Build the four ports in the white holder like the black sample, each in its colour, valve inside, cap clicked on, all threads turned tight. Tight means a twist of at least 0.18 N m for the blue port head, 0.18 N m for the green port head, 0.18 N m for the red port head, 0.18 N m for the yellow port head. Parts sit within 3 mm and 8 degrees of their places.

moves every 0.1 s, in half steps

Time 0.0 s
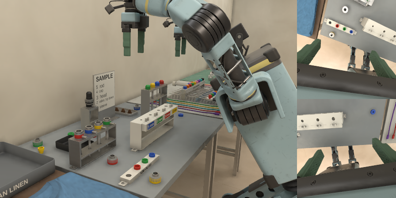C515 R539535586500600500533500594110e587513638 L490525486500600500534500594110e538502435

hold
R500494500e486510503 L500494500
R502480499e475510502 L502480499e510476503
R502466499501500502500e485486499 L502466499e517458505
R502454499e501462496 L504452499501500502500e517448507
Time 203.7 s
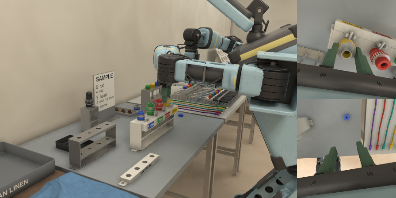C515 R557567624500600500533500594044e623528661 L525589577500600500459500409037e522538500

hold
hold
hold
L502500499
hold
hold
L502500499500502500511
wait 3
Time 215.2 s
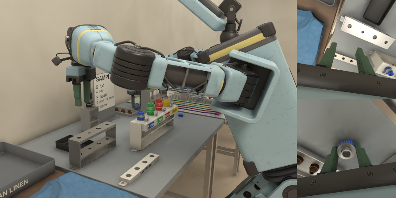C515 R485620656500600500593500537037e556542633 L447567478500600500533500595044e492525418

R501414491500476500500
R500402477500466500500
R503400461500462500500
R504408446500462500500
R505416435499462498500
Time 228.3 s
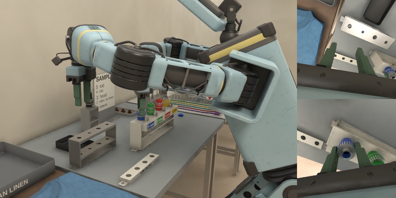C515 R495589523500600500490500600037e530528593 L447567478500600500533500595044e492526418

R500500500500610500500
R500500500500612500500
R502500499502610499500
R502500499500610500500e502478495
R500500500500610500500
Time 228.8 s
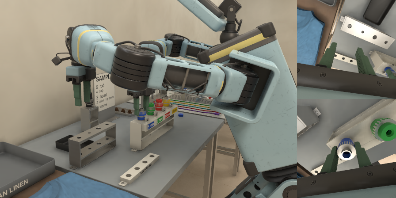C515 R495589523500600500580500560037e531524592 L447566478500600500533500595044e492526418

R500500500499612498500
R499500498499612498500
R499500498502610499500
R499500498502610499500e504480492
R500500500500610500500
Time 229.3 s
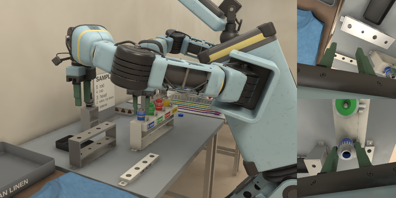C515 R495589523500600500593500462037e531519590 L447567478500600500533500595044e492526418

R500500500500610500500
R500500500500612500500e506476494
R500500500500610500500
R500500500502610499500
R500500500502612499500e507470485
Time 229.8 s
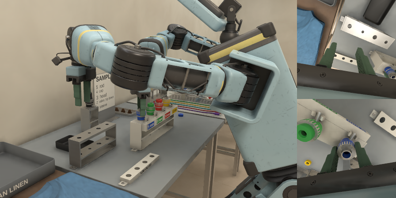C515 R495590523500600500516500401037e533514588 L447567478500600500533500595044e492526418

R500500500500612500500
R499500498500610500500
R499500498499610498500
R500500500499612498500
R500500500502610499500
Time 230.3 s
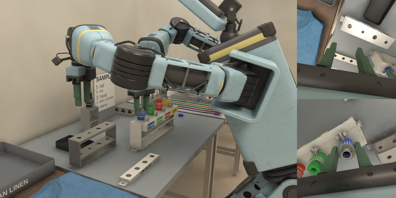C515 R495590523500600499423500436037e535507585 L447567478500600500533500595044e492525418

R500500500502610499500e512466473
R500500500502610499500
R500498500502610499500
R500498500502604499510
R498498501500566500500
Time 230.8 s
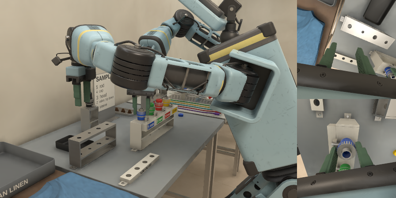C515 R495590523500600500404500527046e538498577 L447567478500600500533500595044e492525418

hold
hold
hold
hold
R502500499500454500500
R502500499500410500500
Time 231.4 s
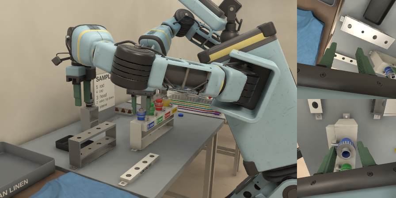C515 R495589523500600500402500518047e538499578 L447567478500600500533500595044e492525418

R500502500500390500500
R498502501500388500500
R500500500498390501500
R500500500498390501500
R501500502499390503500
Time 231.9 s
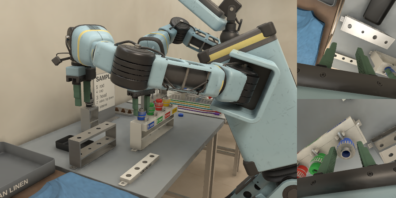C515 R495590523500600500433500426047e534507585 L447567478500600500533500595044e492525418

R500500500499390503500e495520515
R500500500500390500500
R500500500500390500500
R500502500498390501500
R500500500498388501500
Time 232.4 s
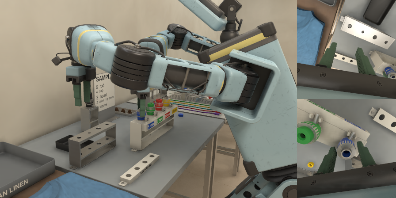C515 R495590523500600500529500404047e532514589 L447567478500600500533500595044e492525418

R500500500501390502500e496518508
R500500500501390502500
R500500500500388500500
R500500500498388501500
R500502500498390501500e498514507
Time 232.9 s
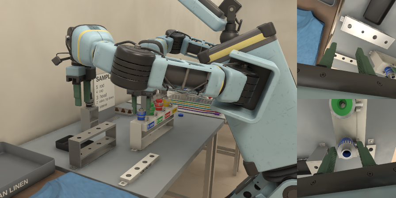C515 R495590523500600500597500476047e531520591 L447567478500600500533500595044e492526418

R500500500500390500500
R500500500500390500500
R500500500500390500500
R500502500500390500500
R499500498498390501500e499510504
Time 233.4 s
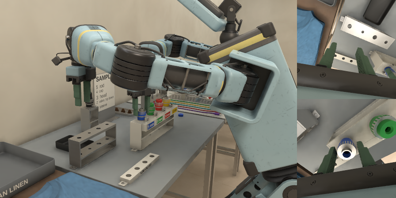C515 R495590523500600500571500570047e530525592 L447567478500600500533500595044e492526418

R500500500500388500500
R500498500500388500500
R500500500500388500500
R500502500498390501500
R500500500498390501500e498510501
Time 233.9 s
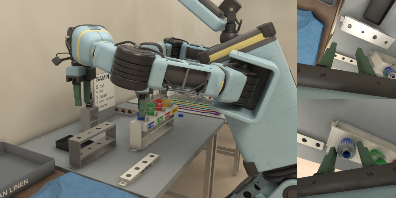C515 R495590523500600500477500597047e530529593 L447567478500600500533500595044e492526418

R500500500500396500500
R500500500500436500500
R500502500500478500500
hold
R500500500500500500483
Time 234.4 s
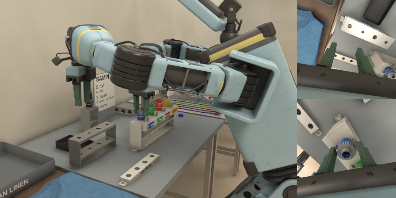C515 R495590523500600500433500574047e530530593 L447567478500600500533500595044e492526418

hold
hold
hold
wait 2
R500500500500542500490
R500500500500586500500
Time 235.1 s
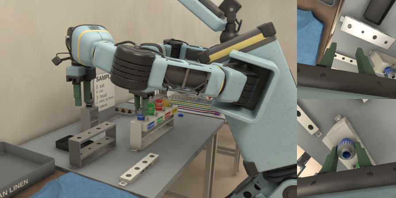C515 R495590523500600500442500582037e530530593 L447567478500600500533500595044e492526418

R500500500500602500500e501486497
R500500500500602500500
R500500500502602499500
R500500500502602499500
R500500500500604500500e504480499
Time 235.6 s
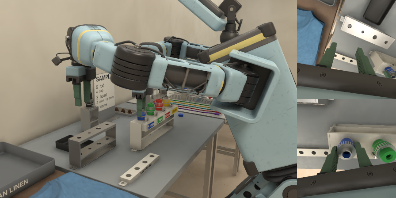C515 R495590523500600500532500595037e530527592 L447567478500600500533500595044e492525418

R500500500500604500500
R500500500500602500500
R500500500500602500500
R500500500499604498500
R500500500501602497500
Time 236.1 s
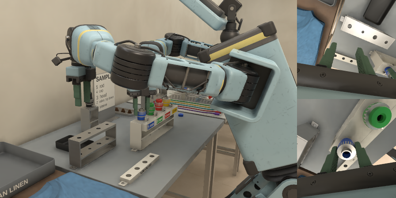C515 R495590523500600499596500527037e531523592 L447567478500600500533500595044e492525418

R499500498502602499500e503478490 Le500502500
R499500498502604499500
R500500500500602500500
R500500500500604500500
R500500500500604500500
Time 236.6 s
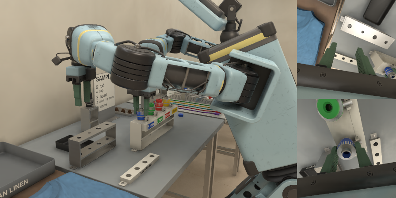C515 R495590523500600500578500437037e532518590 L447567478500600500533500595044e492525418

R500500500502602499500e506478492
R500500500502602499500
R500500500500600500500
R499500498500584500500
R499500498500562500500e505480490
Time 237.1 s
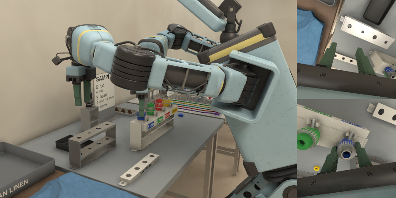C515 R495590523500600500499500400037e533513588 L447566478500600500533500595044e492526418

R499500498500542500500
R500500500500530500500
R500500500500524500500
R500498500500524500500
R500498500500524500500
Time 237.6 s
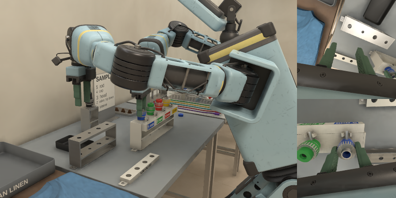C515 R495590523500600500469500405037e533510587 L447567478500600500533500595044e492526418

R499500498500524500500
R499500498500524500500
R499500498500524500500
R499500498500526500500
R500500500500498500500
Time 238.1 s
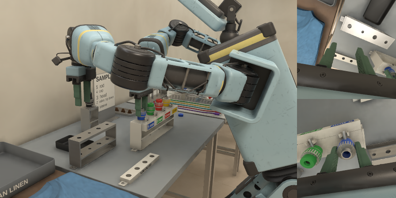C515 R495590523500600500449500414038e534509586 L447567478500600500533500595044e492526418

hold
R500500500
hold
hold
R500500500500514500500
R500500500500526500500
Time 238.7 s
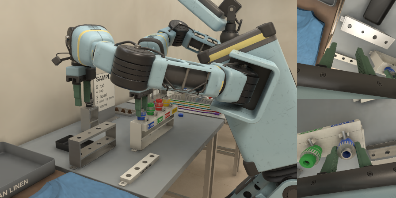C515 R495590523500600500451500413037e534509586 L447567478500600500533500595044e492526418

R500500500500520500500
hold
hold
R500500500500502500511
hold
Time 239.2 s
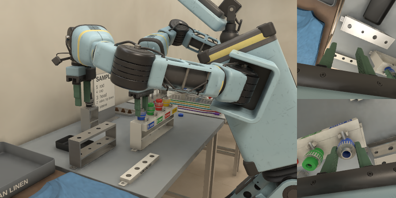C515 R495590523500600500444500417044e534509586 L447567478500600500533500595044e492526418

hold
R500500500
hold
hold
R500486500
R501468502500498500494
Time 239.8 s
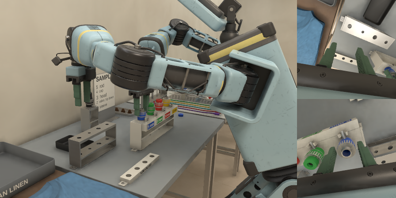C515 R495588523500600500443500418048e534508586 L447567478500600500533500595044e492526418

R505450509500486500500
R512440521500470500500
R526448550500450500500
R540464577500434500500
R548480593500428500500
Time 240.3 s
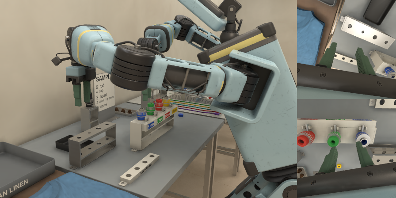C515 R501576536499600500482500402042e541503598 L447567478500600500533500595044e492526418

R549492597500426500500e550506599
R550500595499426498500e554510593
R550502595499426498500
R549506597500424500500
R549508597500424500500
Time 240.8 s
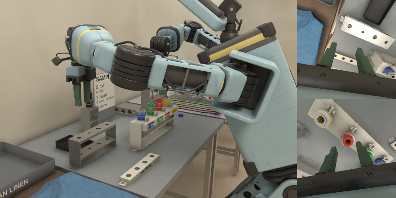C515 R515576563500600500549500413042e556508624 L447567478500600500533500595044e492526418

R551510597500426500500
R550512595500426500500e582532571
R549514595500424500500e588534564
R548514593500424500500e593538558
R548520593500426500500e594542550
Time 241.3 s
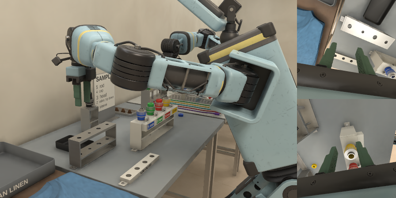C515 R528579589500600499593500464042e579518644 L447567478500600500533500595044e492526418

R548522593500424500500
R547528592500424500500
R547532590501424502500
R546540588503424501500
R542548583502426499500
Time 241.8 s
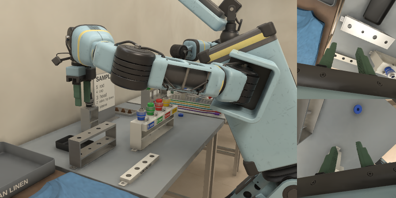C515 R540588613499600500594501533042e606531652 L447567478500600500533500595044e492526418

R537560576500426500500
R535572568500426500500
R528580554501428502500
R517580536501434502500
R509566518500450500500
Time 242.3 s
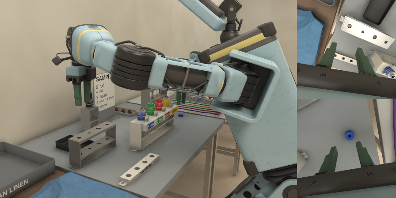C515 R548608628500600499556501583042e621540652 L447567478500600500533500595044e492525418

R503544508502468499500
R501520502503484501500
hold
hold
hold
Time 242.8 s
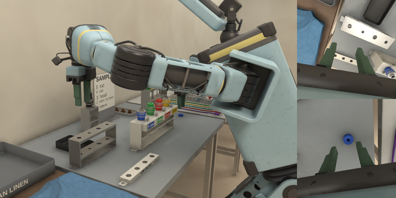C515 R548612629500600500547500588042e621541652 L447567478500600500533500595044e492525418

R500512500
R501526504
R502540506
R503548508e488502502
R501544504e488498502
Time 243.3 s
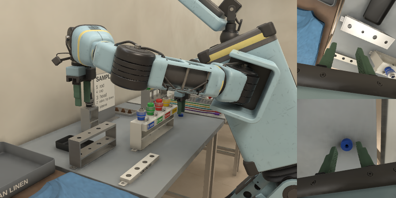C515 R548622630500600501547500588042e619542652 L447567478500600500533500595044e492526418

R499530503
hold
R500504500
hold
R500500500500500500481
hold
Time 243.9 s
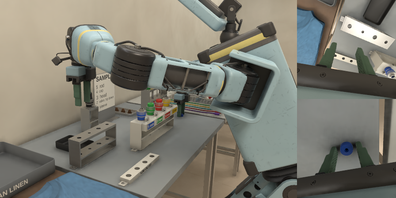C515 R548624630500600501547500588036e618542652 L447567478500600500533500595044e492526418

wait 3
R500500500500500500495
hold
hold
R500486500
R499468498
R498442494
